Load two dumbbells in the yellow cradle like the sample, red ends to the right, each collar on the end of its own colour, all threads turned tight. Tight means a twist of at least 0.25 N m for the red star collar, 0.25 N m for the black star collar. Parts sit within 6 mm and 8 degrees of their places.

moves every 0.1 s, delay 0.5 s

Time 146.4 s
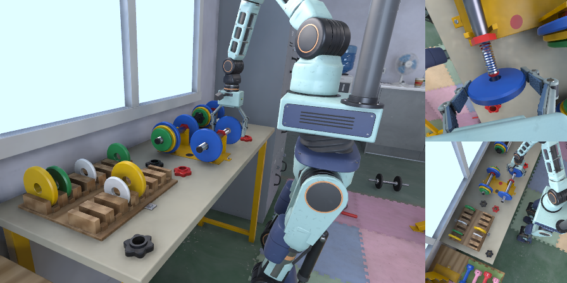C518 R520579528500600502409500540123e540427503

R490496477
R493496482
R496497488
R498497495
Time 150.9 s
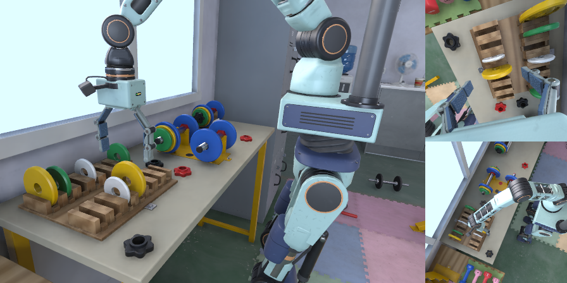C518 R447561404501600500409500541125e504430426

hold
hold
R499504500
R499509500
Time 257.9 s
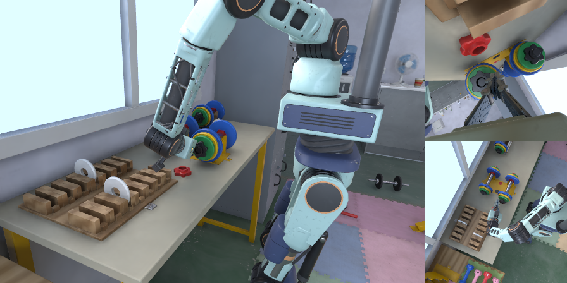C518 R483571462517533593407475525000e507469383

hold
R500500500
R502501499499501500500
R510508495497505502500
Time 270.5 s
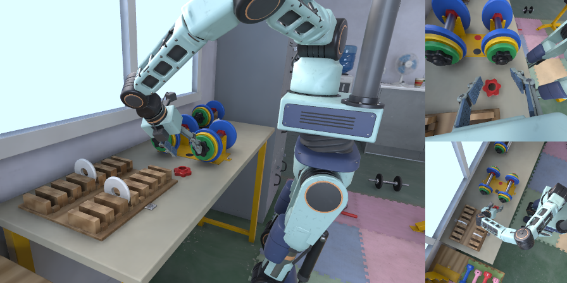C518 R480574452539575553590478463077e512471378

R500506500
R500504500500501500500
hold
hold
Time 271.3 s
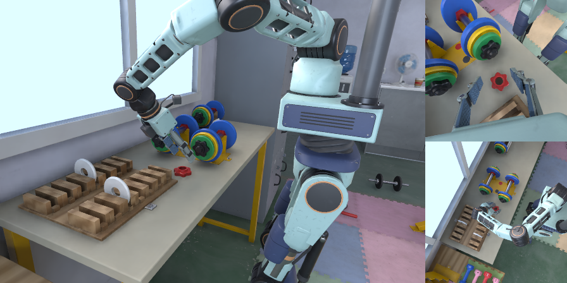C518 R477576451543581540568500427078e508475381

R500512499
R500520499
R500525498
R500522498
R500515499500500501500
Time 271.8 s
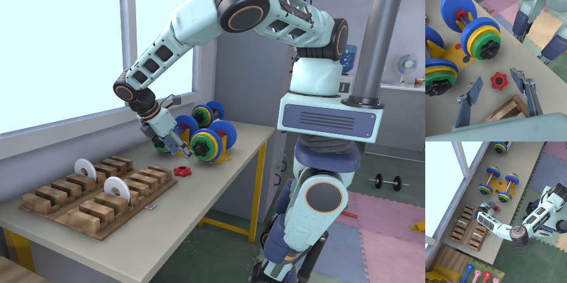C518 R477577451543581540568500427077e508475381

R500508500
hold
hold
R500499500500500500460
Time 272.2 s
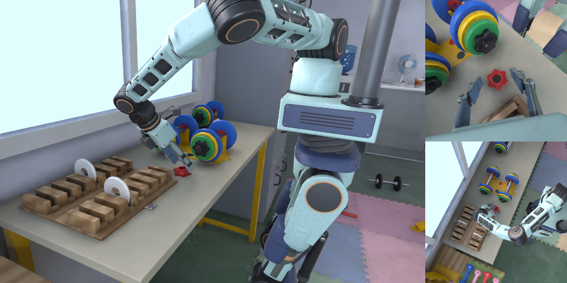C518 R477586450544580540568500427078e507481382

R500499500500500500460
R500500500500500500460
hold
hold
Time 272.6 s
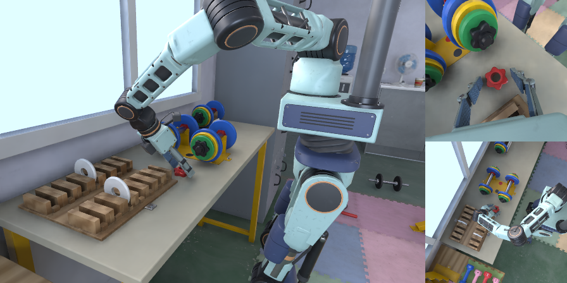C518 R477589450543581540568500427077e506482382

hold
hold
hold
R500494500
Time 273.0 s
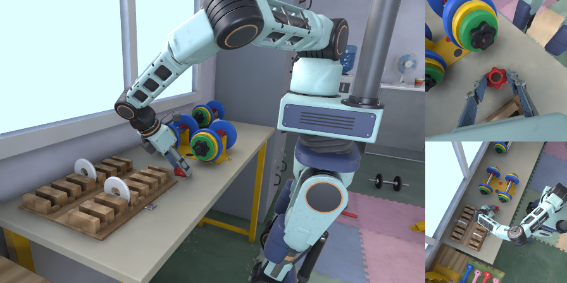C518 R477588450543581540568500427052e506482382

R500486500
R500472500e507482495
R500460501e509474495
R500452505498499501500e509465498
R501450512495497503500e508457503
R502455524491495506500e505449513
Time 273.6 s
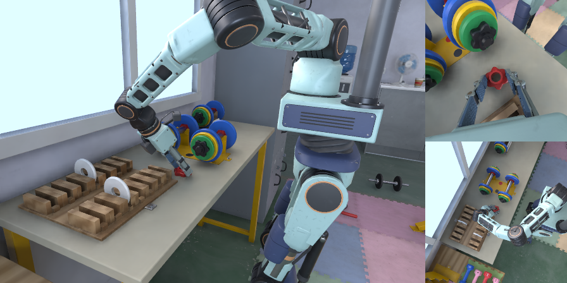C518 R477587450543581540568500427052e507480382

R503463535487493509500e501443526
R504474544483492512500
R504484548481491514500
R504491551481489515500
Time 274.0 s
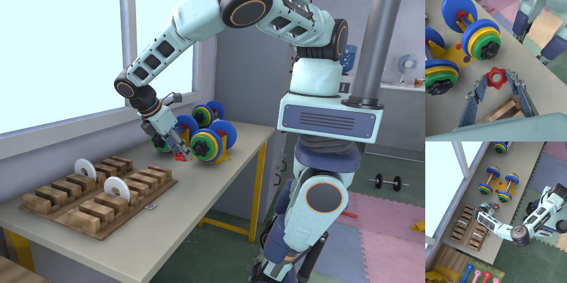C518 R477569452540583539569500428052e511465381

R504494550482488516500
R504494549484489517500e500465584
R504493548485490518500e502478580
R504494547485489518500e504488580
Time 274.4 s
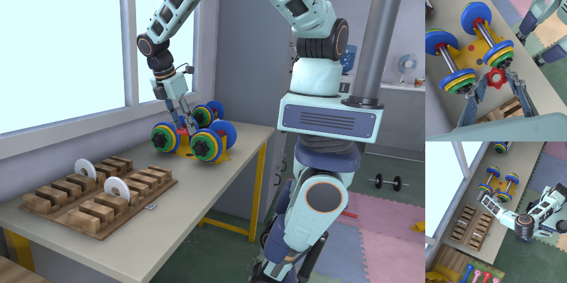C518 R479555468523595522577497436052e509439400

R504494547486489518500e506498579
R504494549487490519500e506508578
R504493551487490521500e507517579
R504493553487490523500e511527581
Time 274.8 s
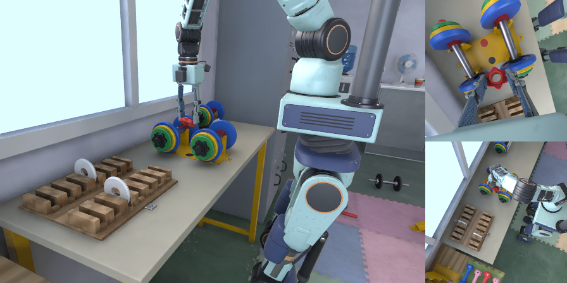C518 R480552490496600498586503450052e509422437

R505494553487490524500e516535579
R505495552488491524500e522543577
R504498552489493524500e527550572
R505508550490494524500
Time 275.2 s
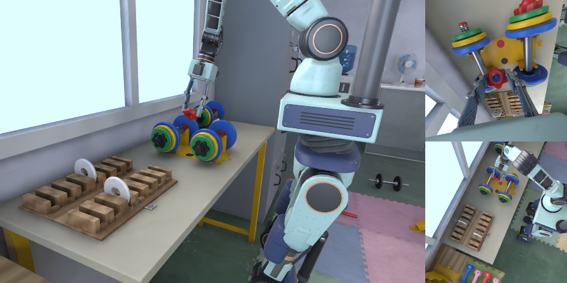C518 R481550511470592475590519462052e511425471

R504521545491495522500
R504535534494497517500
R502546520496499511500
R500549508498500505500
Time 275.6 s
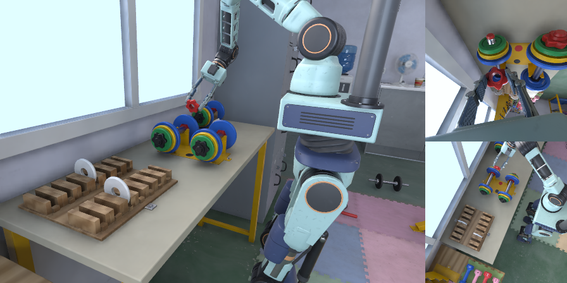C518 R483547534447571453585544469052e521444504

R499548502
R499536498e500528501
R498518494e494510497
R497506493
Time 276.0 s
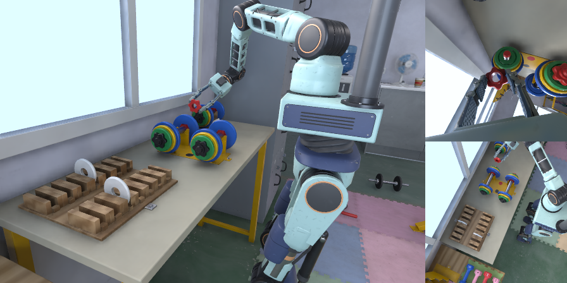C518 R485557551434547442571563469052e534474524

R498502495
R499502497
hold
hold
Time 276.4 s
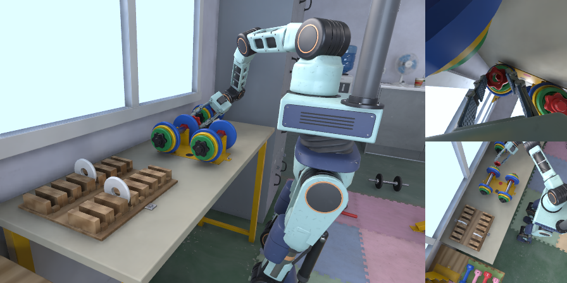C518 R485574552432544441570565468052e536487526

hold
hold
R499498498
R498497495500501500500
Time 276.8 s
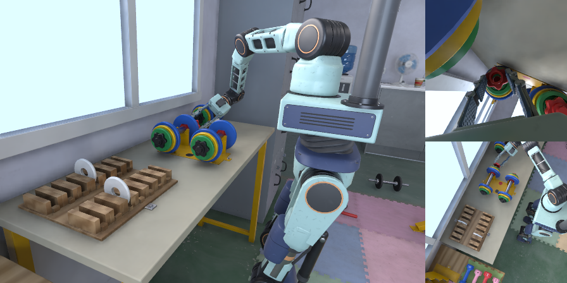C518 R484575550432545442570564469052e534486525

R497498493
R497499493
R497499494
R498500495500500499500
R498499496498500495500
R498499496496499491500
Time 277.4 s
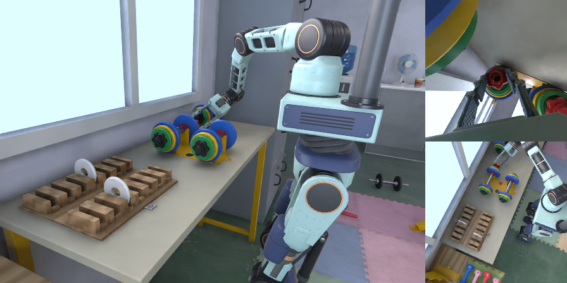C518 R483575549432545442570564468052e533484524

R498499496494499487500
R498499496493499485500
R498499497493499484500
R498499497493499485500
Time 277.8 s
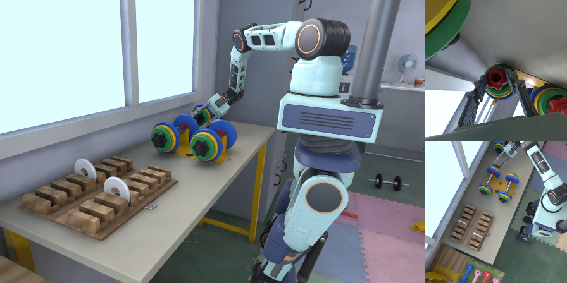C518 R483575547432546443570564468051e532482524

R499499499496500491500
R501500501
R501500502
R501500503
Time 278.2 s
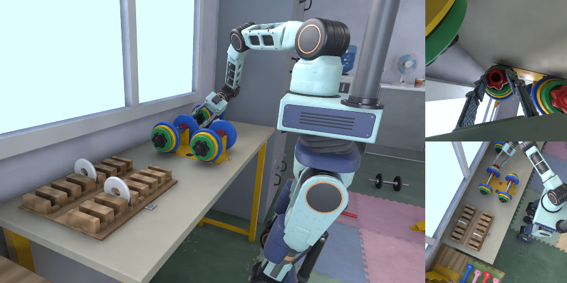C518 R482574547442553438581545463051e529483522

hold
hold
hold
hold
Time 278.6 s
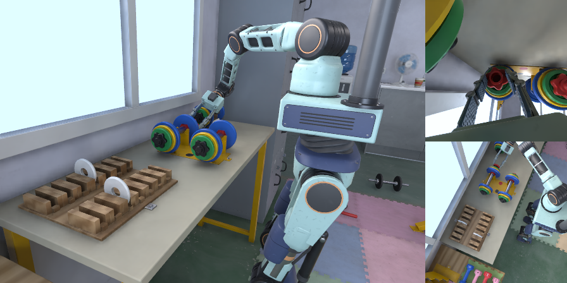C518 R482574547448556436585535461051e528484522

hold
hold
R501499502500500500500
R500499500500500500517
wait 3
R501499500
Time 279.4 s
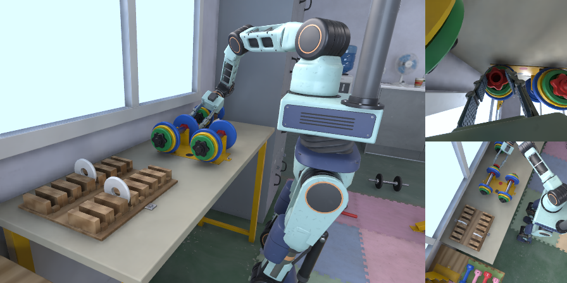C518 R482574547448556435585535461051e528485522

R503491499
R506483497499500501500
R507478496497499505500
R507477497495498509488
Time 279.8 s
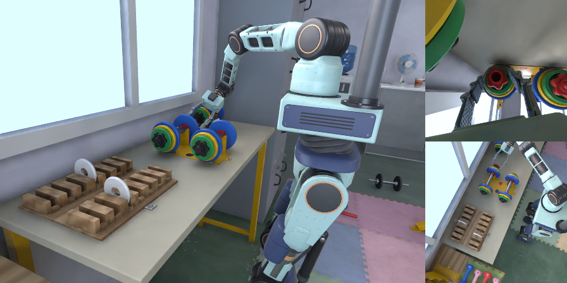C518 R482574547448556435585535461068e528484522

R501482498494498511500
R496489498493498512500
R495495498495498508500
hold
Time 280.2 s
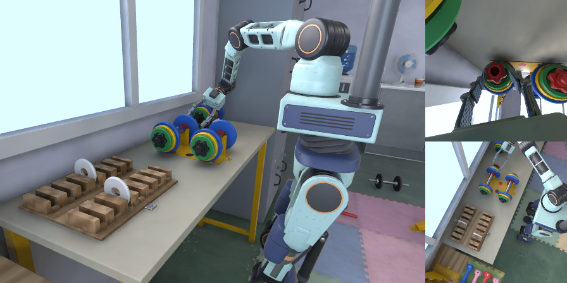C518 R484568546447553434584537461068e529479522

R500499500
R501501500500501500460
R500501500500501500460
R500500500500500500460
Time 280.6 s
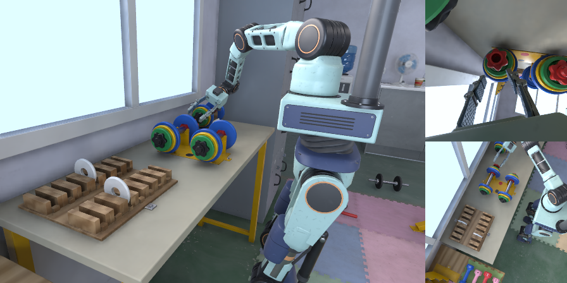C518 R484562546442539429580546460056e534484525

R500499500500500500460
R500500500500500500468
hold
hold
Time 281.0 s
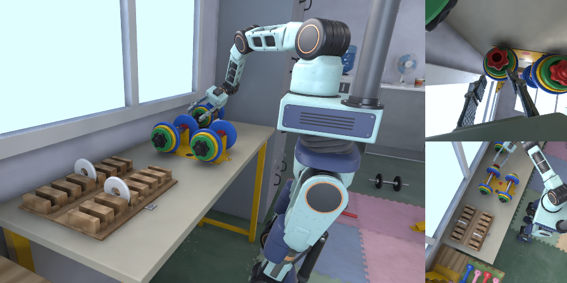C518 R484562546441539429579546460045e534484525

hold
R499501501
R493504504500503500500
R486508507500506500500
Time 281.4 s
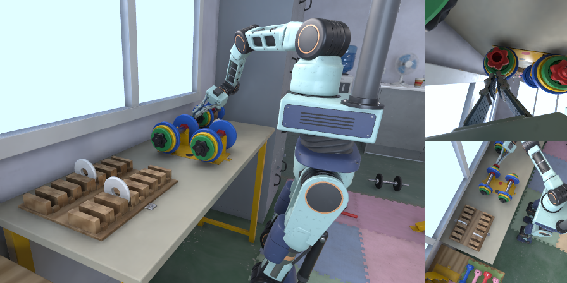C518 R484562546441539429579546460000e534484525

R483511508502508501500
R482513508506509503500
R484518507511510504500
R486523504515509505500
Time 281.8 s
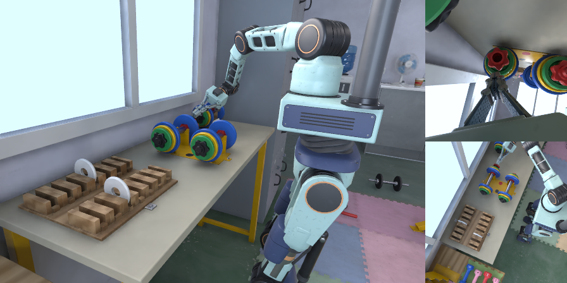C518 R482563546440539430579546459000e534485525

R493529500518504504500
R501531497519499503500
R512531492516494503500e493501495
R520524488513490503500
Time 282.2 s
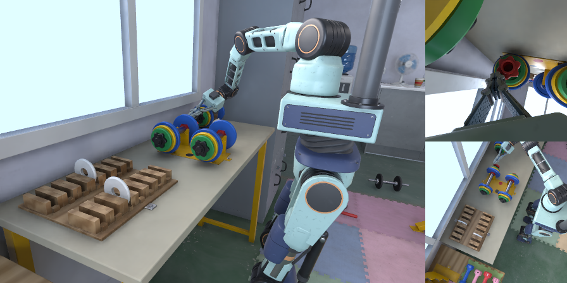C518 R475569550430541441571552453000e533483524

R525514487508487501500
R529504487502485499500
R527491487497486501500
R522482489493488502500
